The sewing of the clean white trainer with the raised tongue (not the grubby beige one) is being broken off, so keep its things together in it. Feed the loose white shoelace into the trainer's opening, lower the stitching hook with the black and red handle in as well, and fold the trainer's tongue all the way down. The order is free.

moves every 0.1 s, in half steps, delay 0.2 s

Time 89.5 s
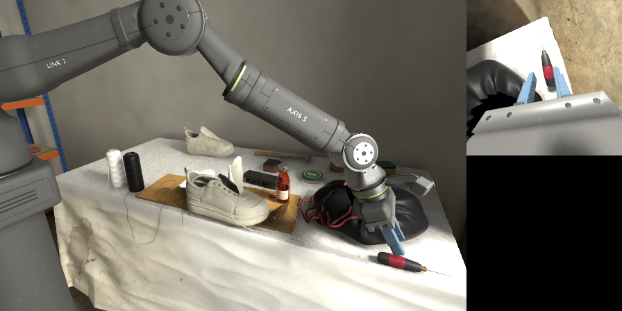C520 R586600367546588487452512413036

R504532500
R500526500
hold
R500504500
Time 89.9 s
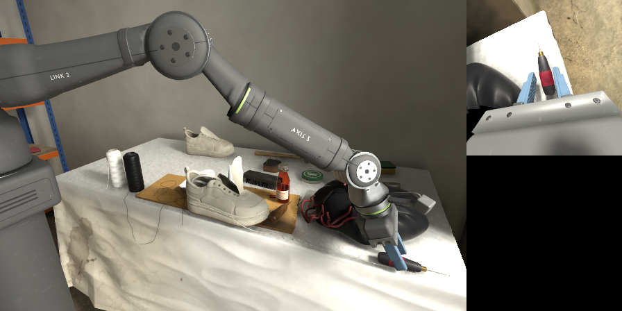C520 R587607367546588487452512413036

R500500500
R498502500500500500496
hold
R500500500
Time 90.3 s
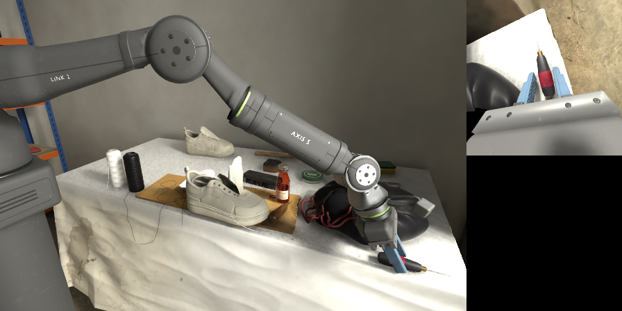C520 R587607367547588487452512413036

hold
R500500500500500500496
hold
R500500500500500500496
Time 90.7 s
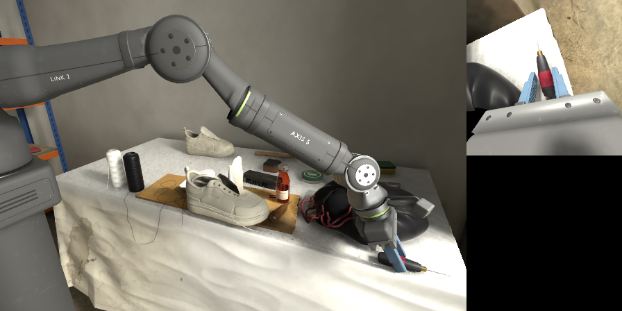C520 R587607367547588487452512413028

hold
R500500500500500500496
hold
R500500500500500500496
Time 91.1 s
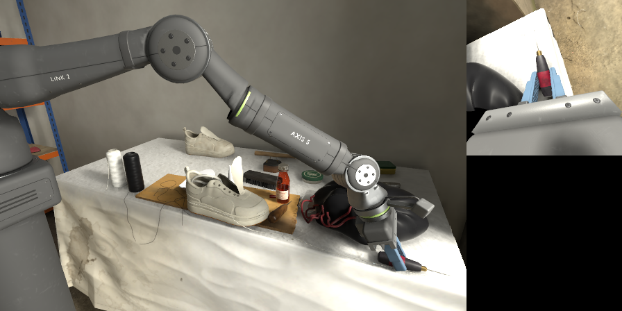C520 R587607367547588487452512413022

hold
R500500500500500500506
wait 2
R500482500500502500500
R500460500500504498500
R500432500501506494500
R496416502503510494500
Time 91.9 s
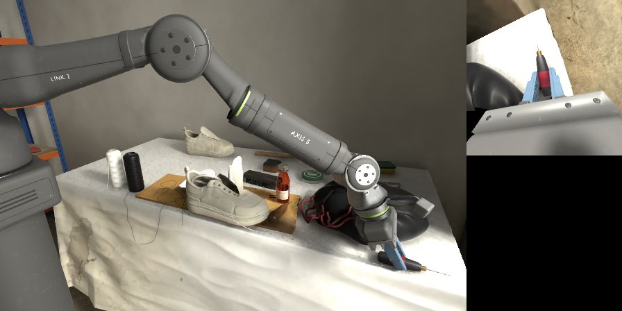C520 R587605367547587486451513413022

R487400510503510494500
R476402517501508494500
R463404524503508494500
R449414532504506498500
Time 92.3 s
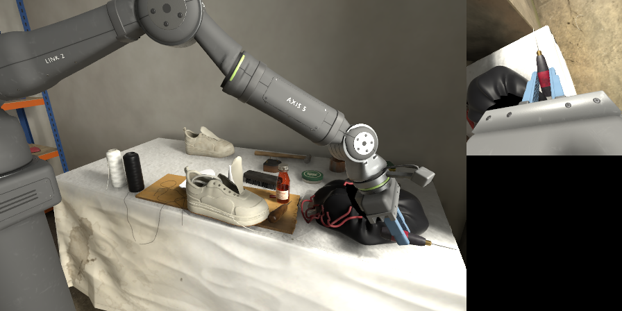C520 R585586368550585485447517417022

R438426537504504500500
R432434542
R427442547504502502500
R423444549
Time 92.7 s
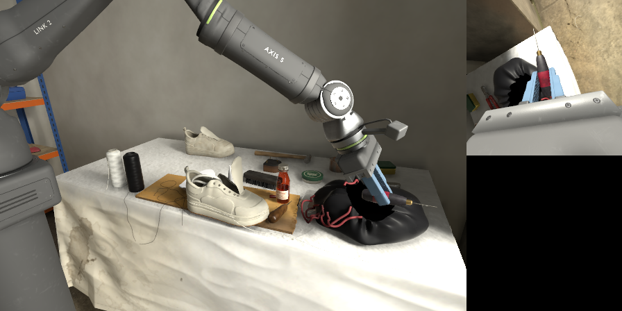C520 R573568375552584485444520420022

R421452547502502502500
R419456550502500502500
R417460550502500504500
R415464550
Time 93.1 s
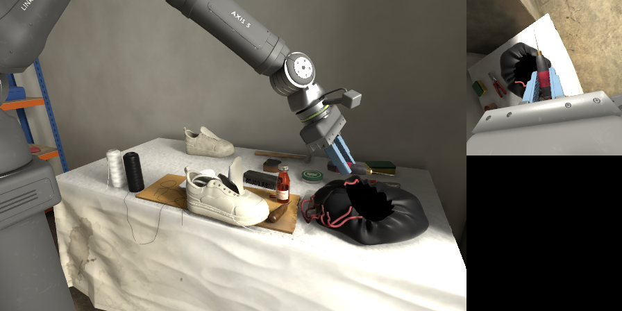C520 R556556386552584486443522421022

R411470553501500506500
R411476553499498506500
R410480555497498506500
R409484553497498506500
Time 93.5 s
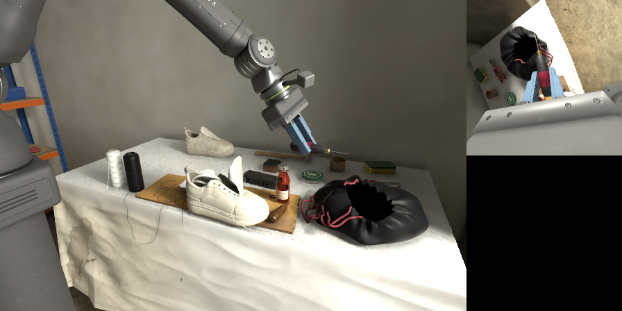C520 R537548397549586487443521421022

R409490553495496509500
R409496553495496509500
R405500553493494509500
R407502551491492507500
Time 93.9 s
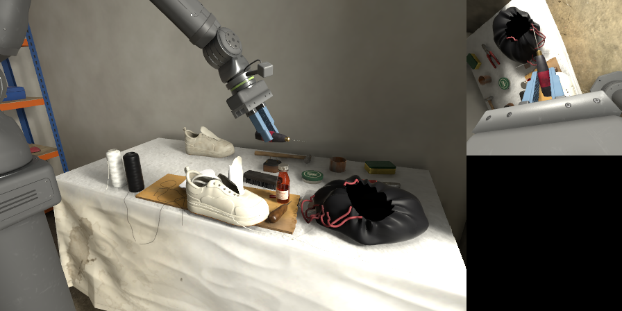C520 R517545408546588485444516419022

R409502553491492505500
R411500553491492505500
R409502553491490505500
R413506550492488503500
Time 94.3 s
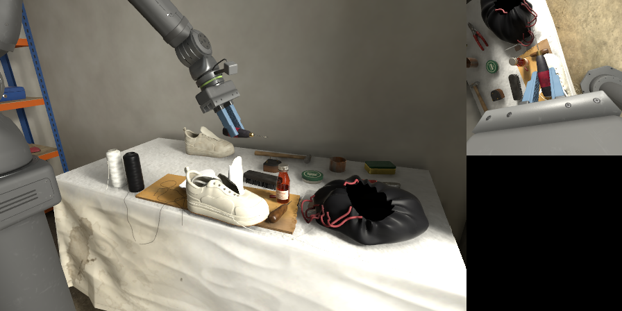C520 R497545420543589482448508415022

R423524545493488505500
R441544533497490508500
R466568520502492514500
R487582508506496515500
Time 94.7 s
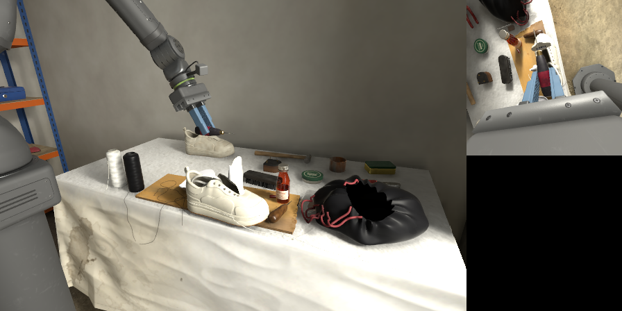C520 R479549430542589480455501411022

R498568502505500511500
R502540498505500507500
R502524500
R500512500
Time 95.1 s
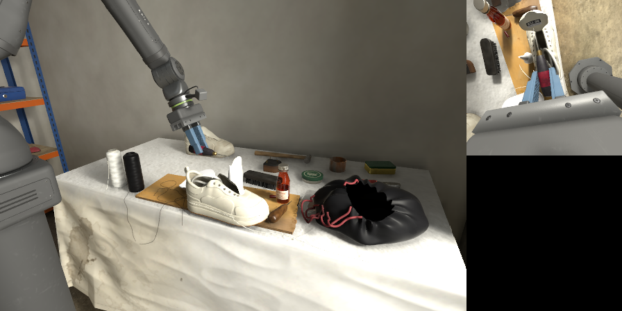C520 R476564432534593484457500410022

R500504500
hold
hold
R500508500500500504500
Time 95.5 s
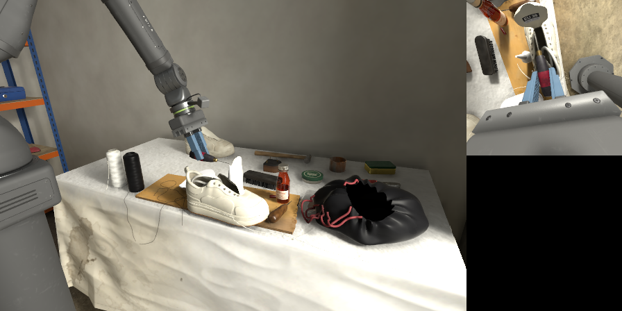C520 R476566432533593485457500410022

R502518500503500510500
R502530500506500515500
R502540500508500519500
R502548500510500519500
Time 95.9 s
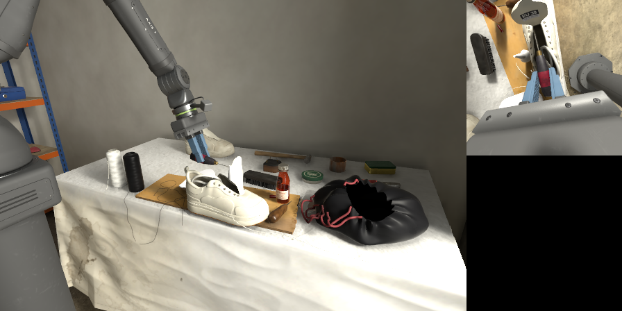C520 R476570432526595487457499410022

R504550498510500517500
R502554498508500515500
R504556500505500511500
R502552500505500506500
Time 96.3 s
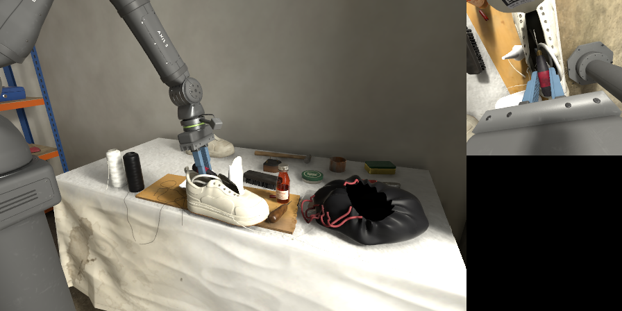C520 R477581431513599493457500410022

R502548500502500504500
R502542498502500504500
R502536498502500504500
R500530500
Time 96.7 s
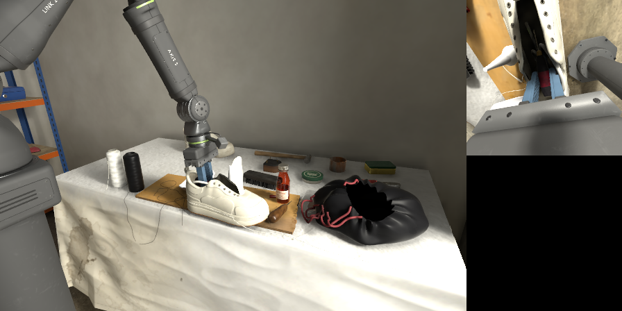C520 R478592431509599495457500410022

R500526500500500502500
R500514500
R500506498500500500510
R502504500500500500504
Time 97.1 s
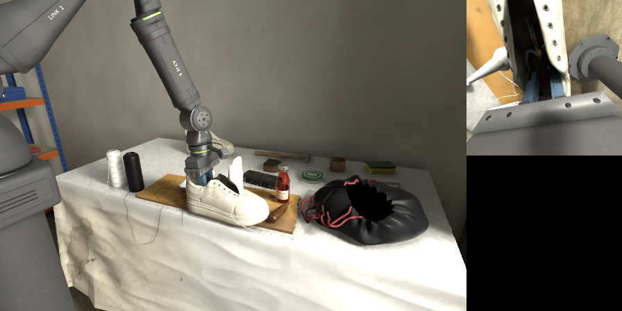C520 R477597431508600496457500410022

R502504500
hold
hold
hold
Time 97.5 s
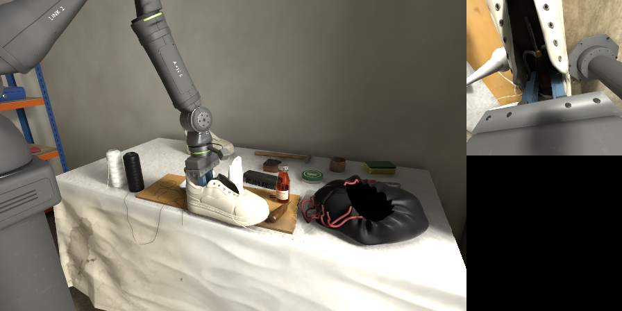C520 R478597431508600496457499410025

hold
hold
hold
hold
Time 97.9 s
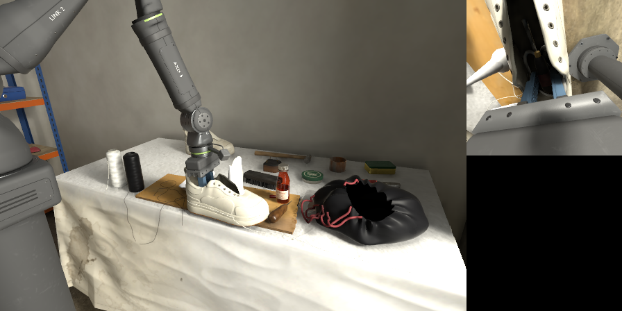C520 R478597431508600496457499410025

hold
hold
hold
hold
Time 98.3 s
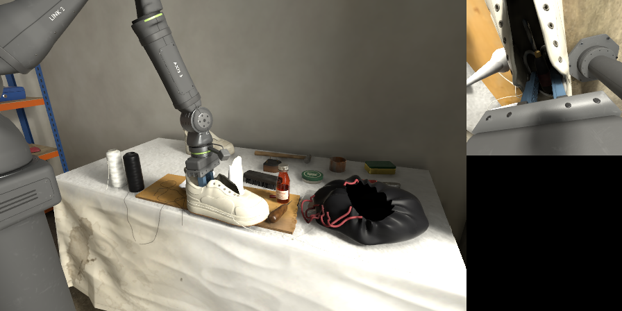C520 R478597431508600496457500410025

hold
hold
R500484500
R500464500500500498500
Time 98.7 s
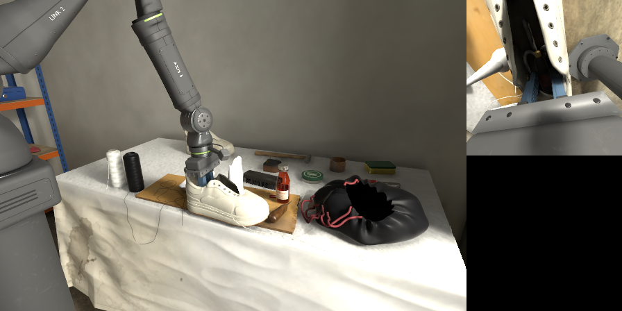C520 R478597431508600496457500410025

R498444500500500496500
R498430500498500496500
R500422500497500494500
R502418500497498490500
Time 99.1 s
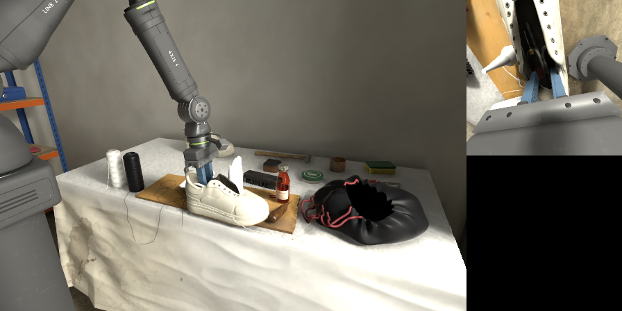C520 R477586431510599495457500410026

R512412497496492482500
R523406491495488474500
R540414479495488470500
R554426466492492469500
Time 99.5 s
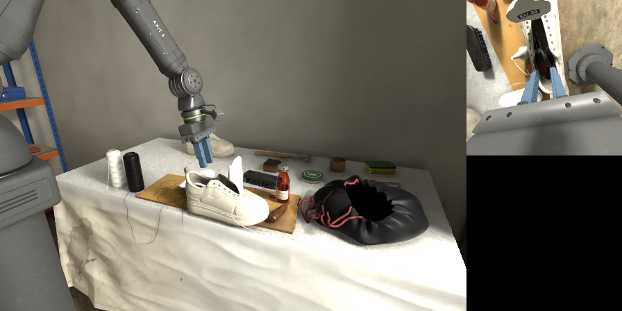C520 R480566430523597493462503407026

R569446454493496471500
R578464447493500473500
R580484444493502479500
R572500447492500483500
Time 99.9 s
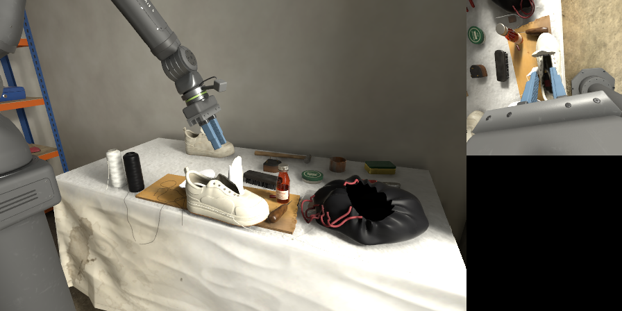C520 R494554421544589490467506406026

R550524462491496489500
R530542478489492493500
R513548490492490497500
R502540498494492501500
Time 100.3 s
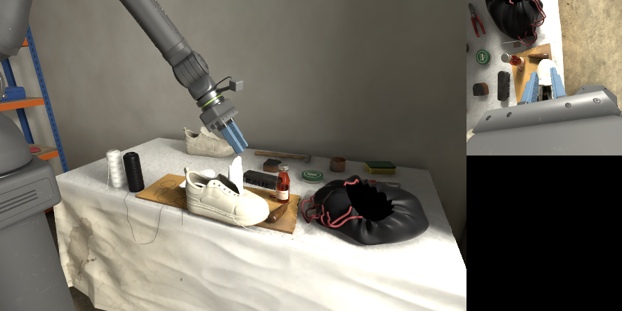C520 R506558412552584486469503405026

R498522500
R498506500500498500500
hold
R500500500
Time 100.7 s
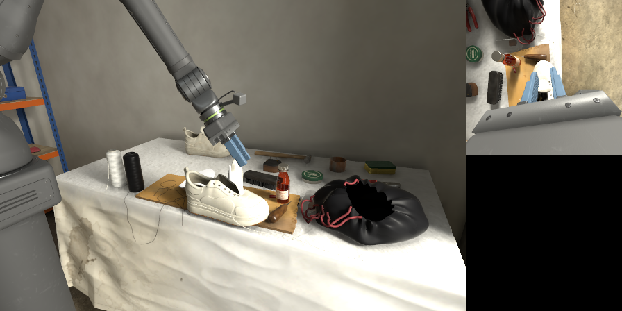C520 R506563412552584486473500404026

R498502502
R487504508
R471510513498500500500
R460514519
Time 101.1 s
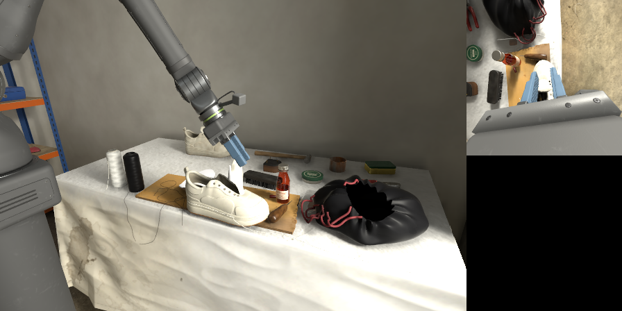C520 R505564412552584486473500404026

R454518521
R452524522
R456528521
R460530519
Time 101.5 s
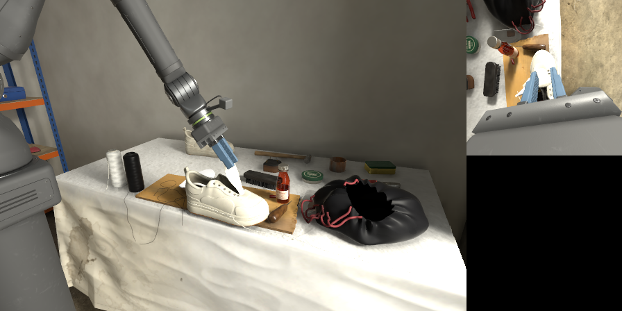C520 R495568417552584485473500404026

R470528516
R475526511
R483520508
R492512503
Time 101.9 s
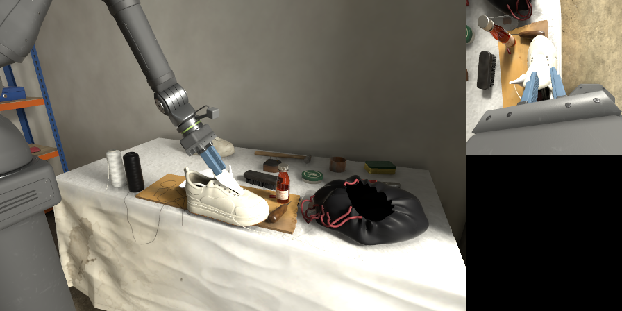C520 R488574420552584485473499404026

hold
hold
R502492500502500500500
R507476495504502498540
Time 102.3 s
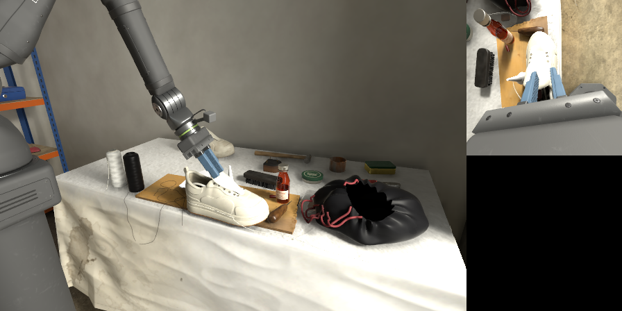C520 R487575421553584485473500404025

R511454491505502493540
R509436487505504491540
R496426484505502489540
R482422484505500489529
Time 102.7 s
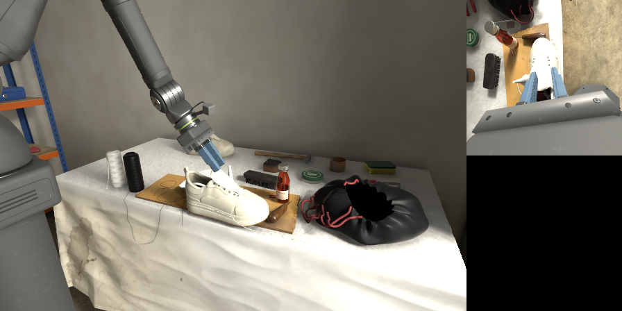C520 R489566419556582487471504404051

R472426485505500491500
R473438489503500494500
R475452491504500496500
R483470494502498496500
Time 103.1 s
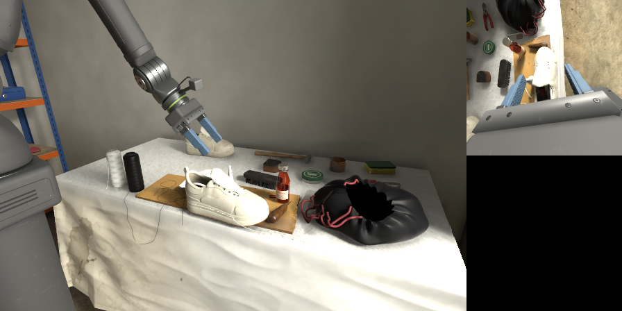C520 R484550416561578490472510405080

hold
R500496498500500500500
hold
R500500500
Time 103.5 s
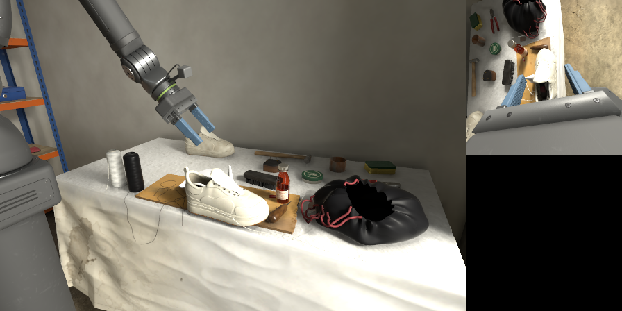C520 R482546415563577491473511404080

hold
hold
hold
hold
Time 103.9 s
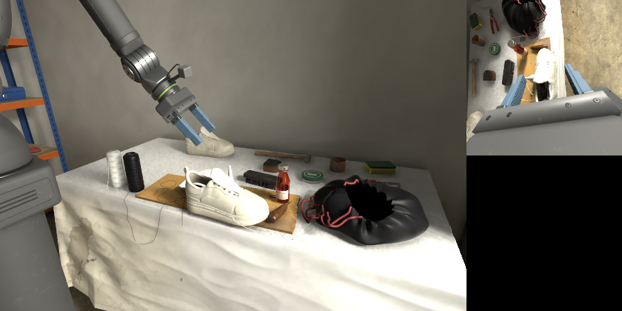C520 R482546415563577491473511404080

hold
hold
hold
hold
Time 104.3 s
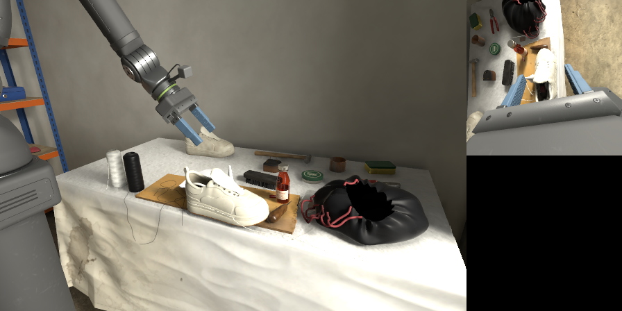C520 R482546415563577491473511404080

hold
hold
hold
hold
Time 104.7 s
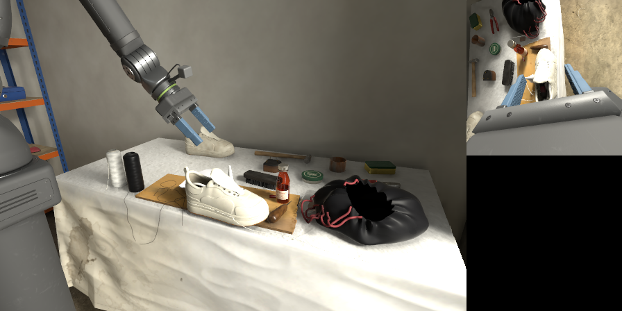C520 R482546415563577491473511404080

done
